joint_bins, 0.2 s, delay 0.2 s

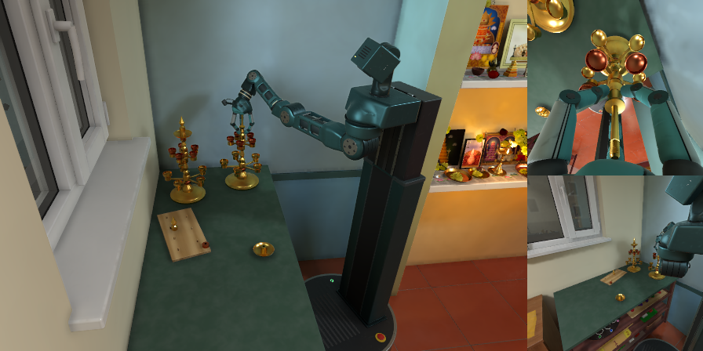R joints 76 83 34 42 -108 111, 287 -563 288, 0 0 -100, -99 -17 0, 21, tips 0 -19 153, 16 9 152, -16 9 152. Torso joints 561. Base. Camera 948 925 1019, -40 -76 -51, -89 45 3

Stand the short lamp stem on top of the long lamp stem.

123 113 165 92 142 192 8 128 129 128 127 127 128 128 128 128 128 128 128 128
